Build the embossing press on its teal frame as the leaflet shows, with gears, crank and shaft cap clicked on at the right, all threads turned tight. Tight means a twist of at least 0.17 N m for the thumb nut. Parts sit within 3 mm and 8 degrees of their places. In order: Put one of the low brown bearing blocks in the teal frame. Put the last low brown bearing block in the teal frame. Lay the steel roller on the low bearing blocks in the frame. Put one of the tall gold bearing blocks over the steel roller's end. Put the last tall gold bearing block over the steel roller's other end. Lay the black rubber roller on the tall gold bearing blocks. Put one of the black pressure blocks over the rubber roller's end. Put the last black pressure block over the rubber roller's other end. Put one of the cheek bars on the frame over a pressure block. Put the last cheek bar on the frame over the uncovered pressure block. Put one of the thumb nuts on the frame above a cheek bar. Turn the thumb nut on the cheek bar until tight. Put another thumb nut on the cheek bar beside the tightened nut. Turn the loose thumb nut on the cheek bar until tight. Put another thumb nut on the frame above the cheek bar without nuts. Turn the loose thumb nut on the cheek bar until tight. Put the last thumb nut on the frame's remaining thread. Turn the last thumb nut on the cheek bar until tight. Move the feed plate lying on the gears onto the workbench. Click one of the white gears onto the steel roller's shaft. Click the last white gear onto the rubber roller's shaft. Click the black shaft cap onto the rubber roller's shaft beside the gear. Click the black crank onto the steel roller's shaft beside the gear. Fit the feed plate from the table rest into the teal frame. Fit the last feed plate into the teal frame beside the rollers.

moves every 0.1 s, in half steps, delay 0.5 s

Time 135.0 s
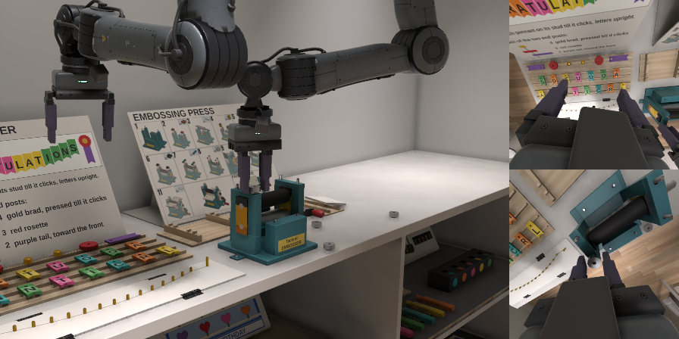C512 R500567533500600500584500554032e584498561 L415542531493599507588503548094e483500464

R500500500500392500500
R500500500500392500500
R500500502500392498500
R498500500500392498500e474506497
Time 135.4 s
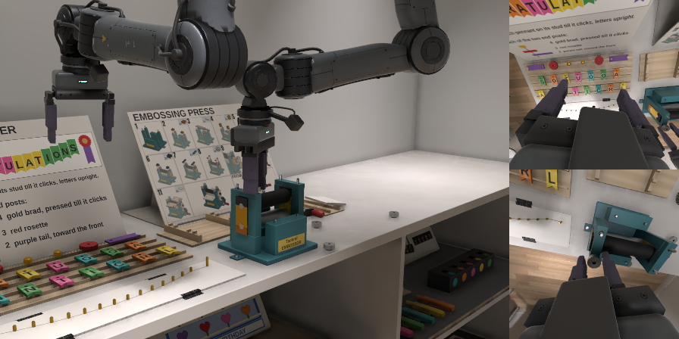C512 R500567533500600501516499599032e584498562 L415542531492599507588503548094e483500464

R498500500500394500500
R500500500500392500500
R502500500500392498500
R500500498500392498500
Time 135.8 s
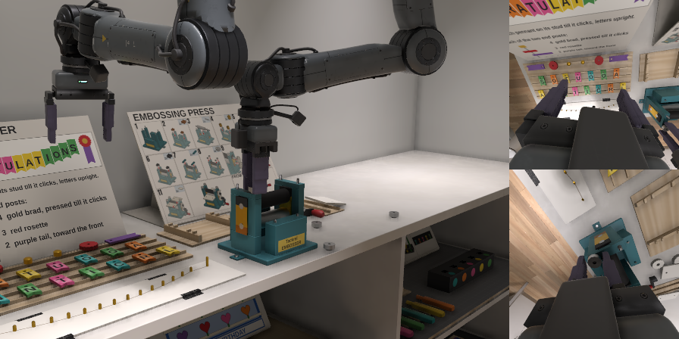C512 R500567533500600500436500577032e582498562 L415542531492599507588503548094e483500464

R498500500498394500500
R500502500498394498500e485502503
R500500500500392498500e499500496
R503500496500392500500e501500496
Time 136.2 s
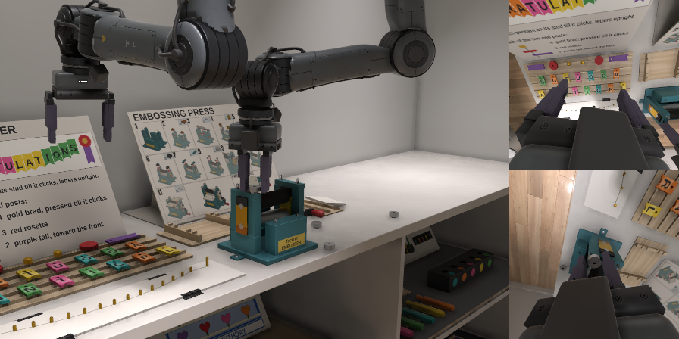C512 R500567533500600501400500504032e576499564 L415542531492599507588503548094e483500464

R500500500500392500500e500502500
R500500502500392500500e502500498
R500500500500392500500e502500500
R500500500500402500500e500500502
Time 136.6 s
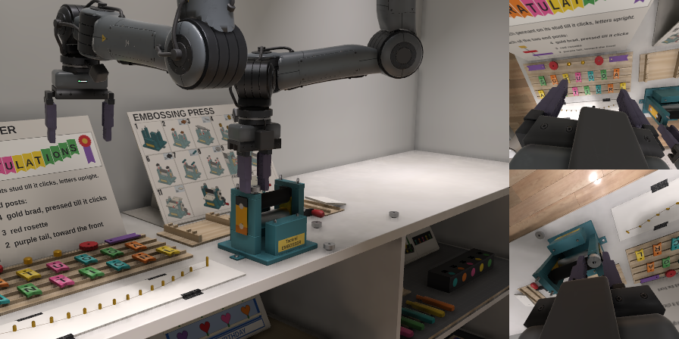C512 R500567533500600500430500429032e572499565 L415542531492599507588503548094e483500464

R500500500500420500500e500500500
R500500500500446500500
R500500500500476500500e502500500
hold
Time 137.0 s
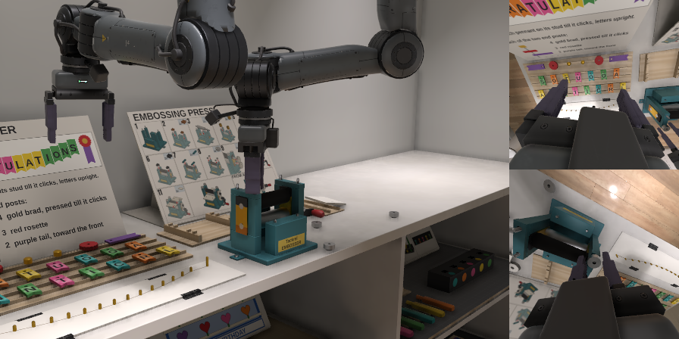C512 R500567533500600500506500400032e572500565 L415542531492599507588503548094e483500464

hold
hold
R500500500500500500468
hold
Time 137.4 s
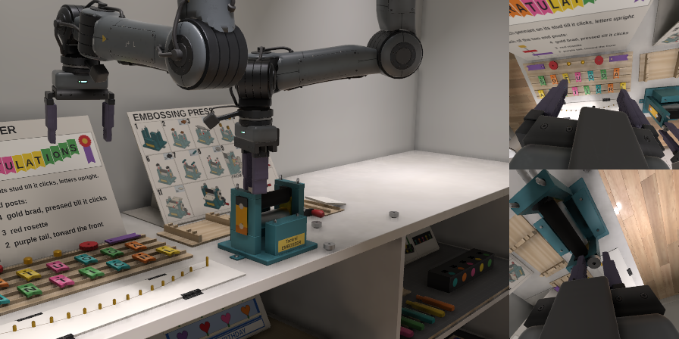C512 R499567533500600500547500412032e572500565 L415542531492599507588503548094e483500464

hold
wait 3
R500500500500514500500
R500500500500540500500
R500500500500568500500
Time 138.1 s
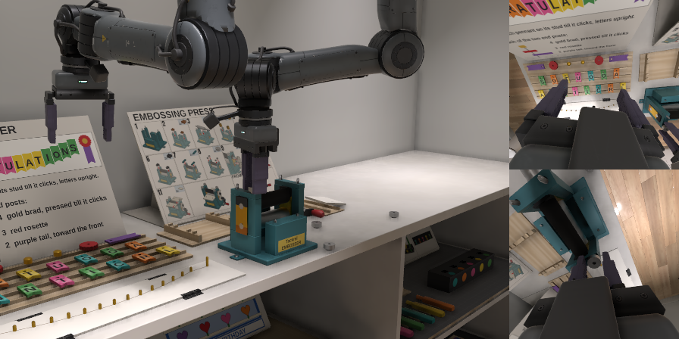C512 R500567533500600500547500412026e572499565 L415542531492599507588503548094e483500464

R500500500500590500500
R500500500500602500500
R500500500500606500500
R500500500500606500500
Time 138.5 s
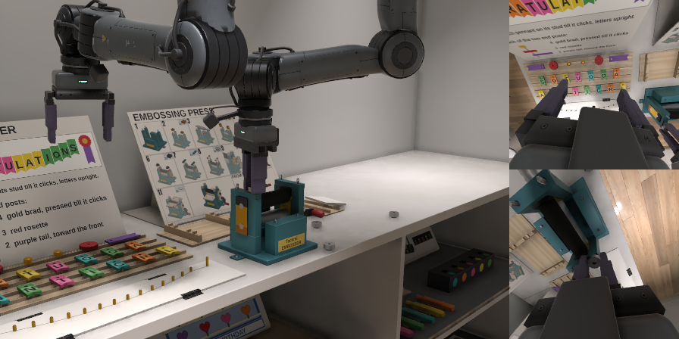C512 R500567533500600500539500408024e574499564 L415542531492599507588503548094e483500464

R500500500500606500500
R500500500500604500500
R500500500500604500500
R500500500500604500500
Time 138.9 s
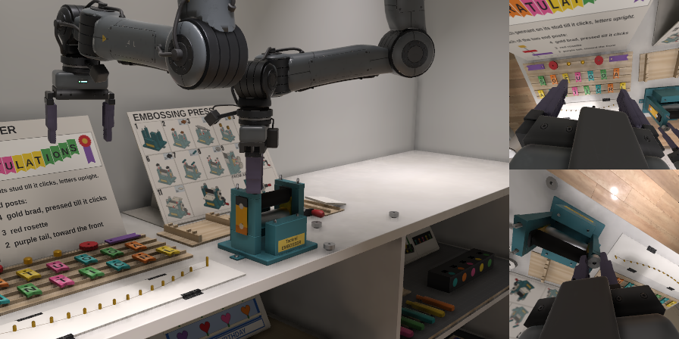C512 R500567533500600500470500405024e579499562 L415542531493599507588503548094e483500464

R500500500500606500500
R500500500500606500500
R500500500500604500500
R500500500500604500500
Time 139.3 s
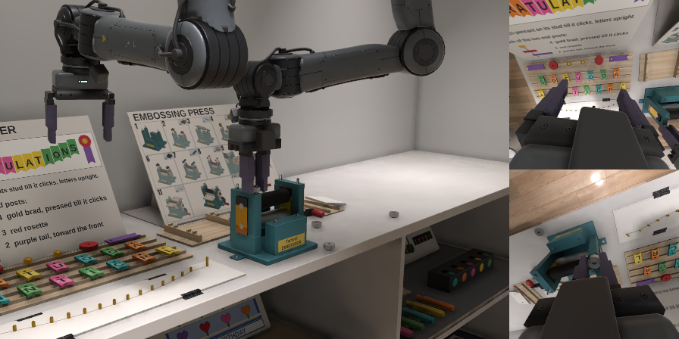C512 R500567533500600500410500456024e583498562 L415542531493599507588503548094e483500464

R500500500500604500500
R500500500500604500500
R500500500500604500500
R500500500500604500500
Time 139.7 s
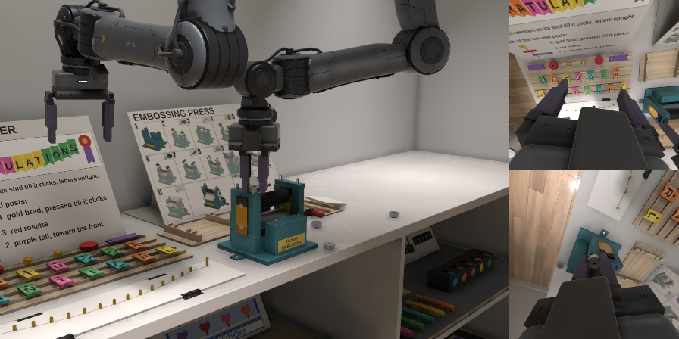C512 R500567533500600500407500536024e585498561 L415542531493599507588503548094e483500464

R500500500500604500500
R500500500500604500500
R500500500500604500500e481504484
R500500500500604500500
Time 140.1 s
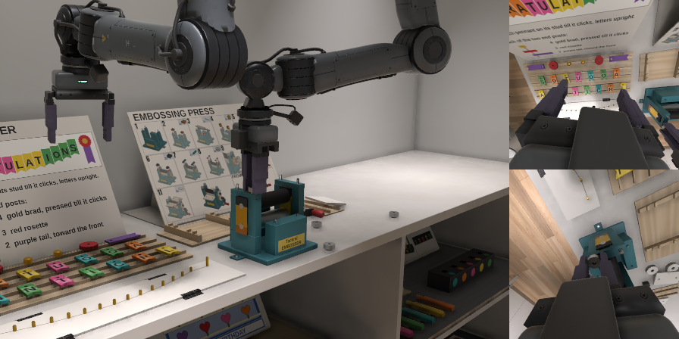C512 R500567533500600500453500588024e585498560 L415542531492599507588503548094e483500464

R500500500500604500500
R500500500500604500500
R500500500500604500500
R500500500500596500500e486500477
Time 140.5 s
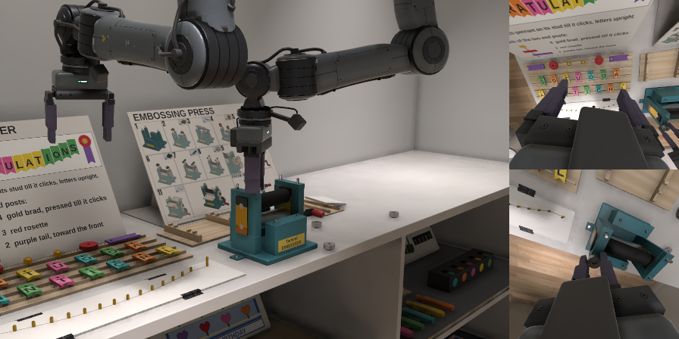C512 R500567533500600500541500591024e582499557 L415542531492599507588503548094e483500464

R500500500500578500500e496500491
R500500500500564500500e500500500
R500500500500556500500e500500502
R500500500500554500500e500500500
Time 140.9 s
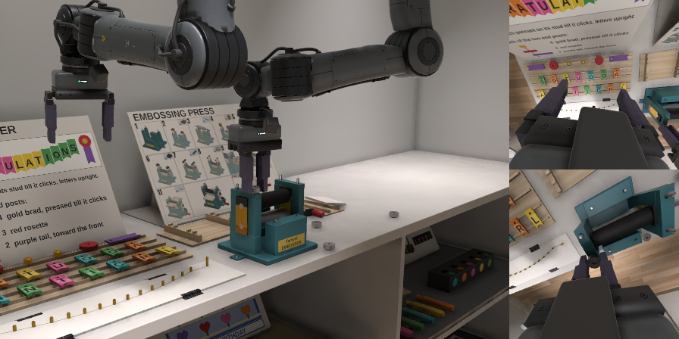C512 R500567533500600500594500533024e578500552 L415542531492599507588503548094e483500464

R500500500500554500500e500500500
R500500500500554500500e500500500
R500500500500554500500e500500500
R500500500500554500500e500500500
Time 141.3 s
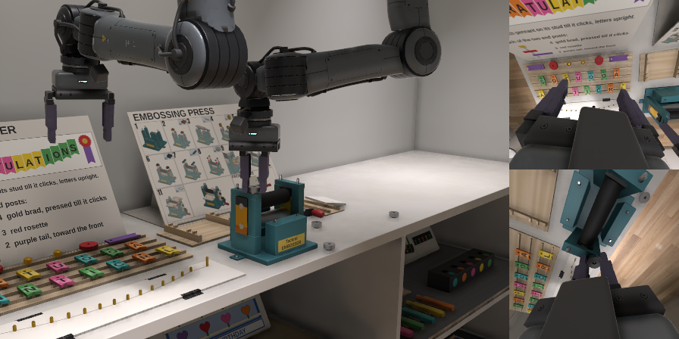C512 R500567533500600500597500476024e577499551 L415542531492599507588503548094e483500464

R500500500500554500500e500500500
R500500500500554500500e500500500
R500500500500554500500e500500500
R500500500500554500500e500500500
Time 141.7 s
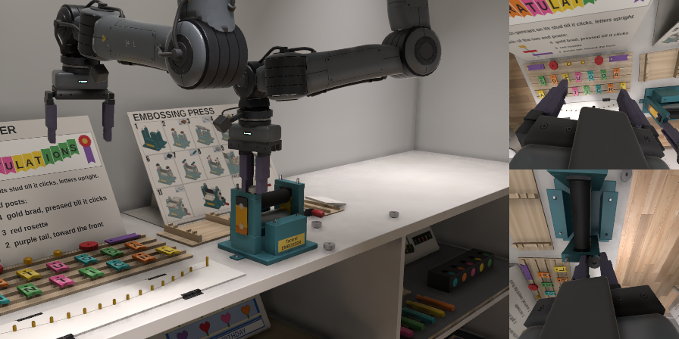C512 R500567533500600500579500438024e577499551 L415542531492599507588503548094e483500464

R500500500500554500500e500500500
R502500500500544500500
R502500500500522500500
hold
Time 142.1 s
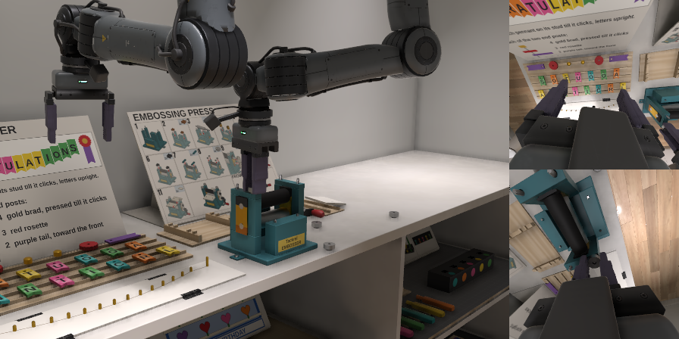C512 R500567533500600500551500414023e577499551 L415542531492599507588503548094e483500464

hold
R500500500500520500500e501500506
R500500500500534500500
R500500500500540500500e496500497
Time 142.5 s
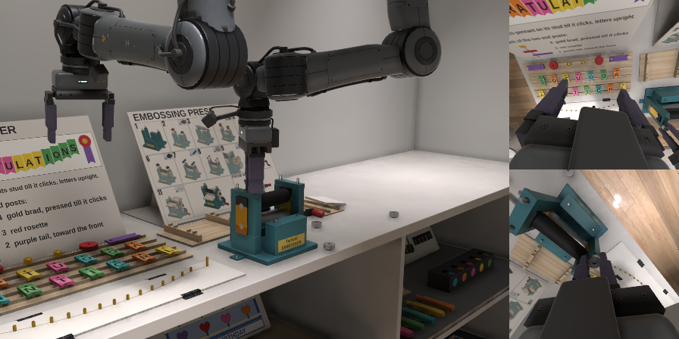C512 R500567533500600500517500401023e577499550 L415542531492599507588503548094e483500464

R500500500500540500500
R502500500500530500500e500500498
R500500500500520500500
R500500500500516500500
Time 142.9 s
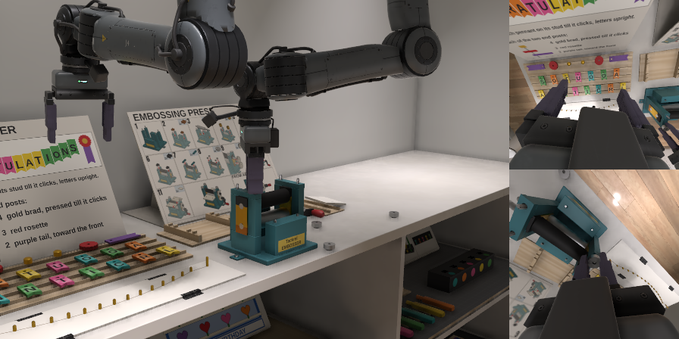C512 R500567533500600500510500401023e577499550 L415542531492599507588503548094e483500464

R500500500500516500500
R500500500500514500500
R500500500500516500500
R500500500500526500500
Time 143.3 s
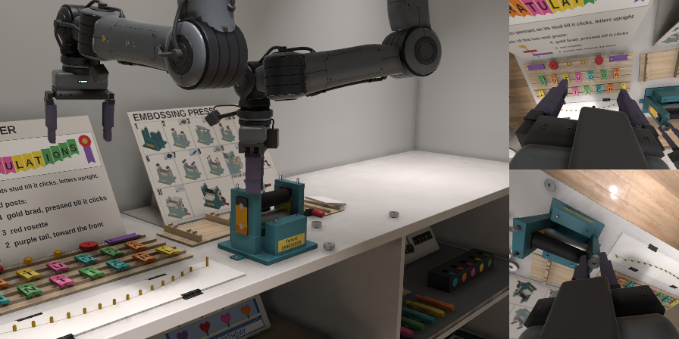C512 R500567533500600500484500401024e577500550 L415542531492599507588503548094e483500464

R500500500500532500500
R500500500500522500500
hold
hold
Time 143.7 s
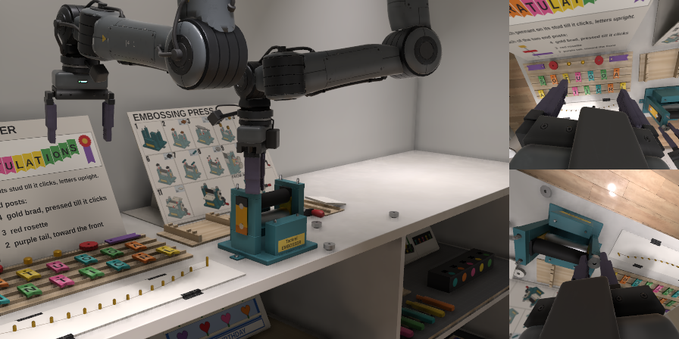C512 R500567533500600500475500403024e577499549 L415542531492599507588503548094e483500464

R500500500500502500510
R500500500500502500508
hold
hold
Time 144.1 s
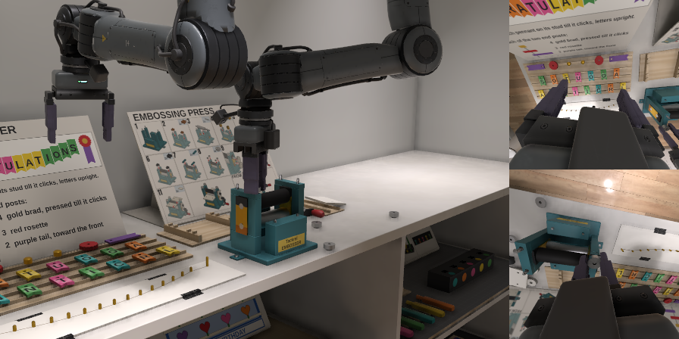C512 R500567533500600500459500409024e576499545 L415542531492599507588503548094e483500464

hold
hold
hold
hold
R498480500500498500500e482506560
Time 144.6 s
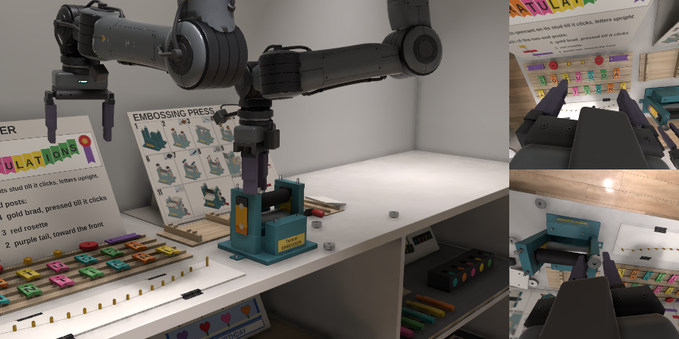C512 R500567533500600500458500409032e576499545 L415542531492599507588503548094e483500464

R502464502500490500507e471506608
R518470514500464500500e504498598
R533484510500434498500e541492561
R542500512500416498500
R542512516498410500500
R542520514498406500500
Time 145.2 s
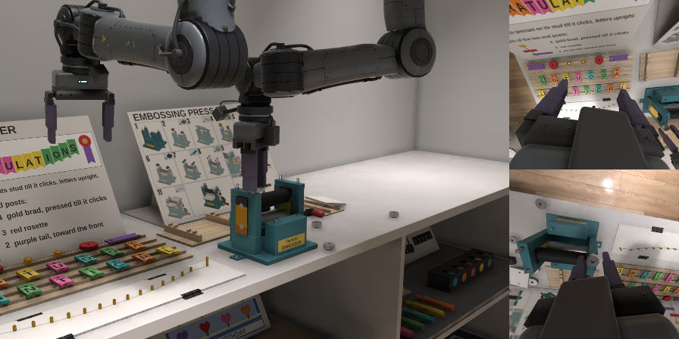C512 R500563533499600500461500408032e572500557 L415542531492599507588503548094e483500464

R542522516500406500500
R541522518500406502500
R544522517500406502500
R544522515500406500500
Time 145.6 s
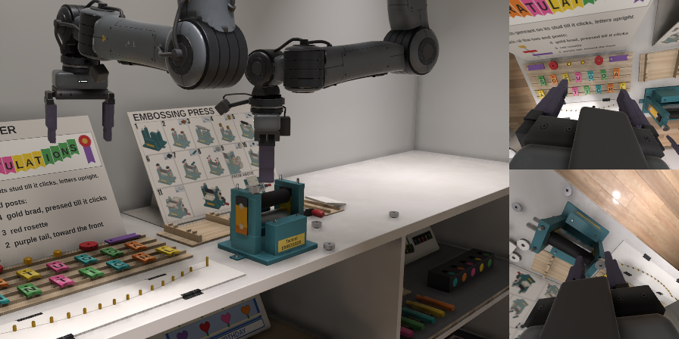C512 R508563537500600500519500402039e585498563 L415542531492599507588503548094e483500464

R541520518500406500500
R541520518500406500500
R544522517500406500500e538476524
R542524516500406500500e532478533
